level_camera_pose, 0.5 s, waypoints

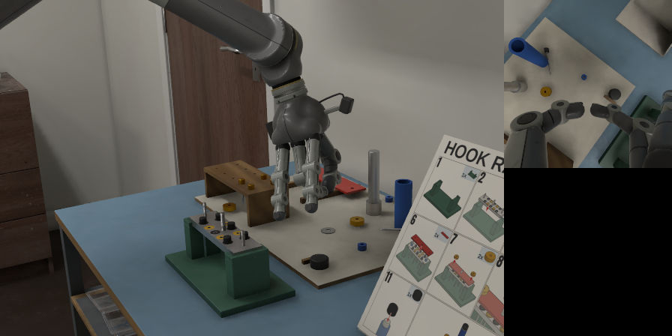R 110 432 1176, 30 93 -19, -47 -3 -88, 8, tips 0 -18 156, 30 124 157, 0 14 159, -30 124 157. Base. Camera 540, -2 31 95, 100 5 0
R527608544530593481453497412008t500500500i500500500m500500500r500500500 B500500500

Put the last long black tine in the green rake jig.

R555624559512599495460500408011t500499502m500503501r500501500
